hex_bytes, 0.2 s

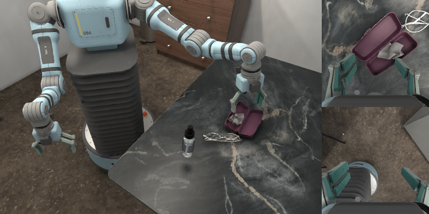R -425 789 542, 0 100 0, -99 0 -17, 120. L 329 646 648, 13 99 -8, -96 11 -25, 96. Camera 1449, -1 71 71, 100 1 0

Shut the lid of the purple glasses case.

8008008008008008000008067CD82882181CB7A1ED
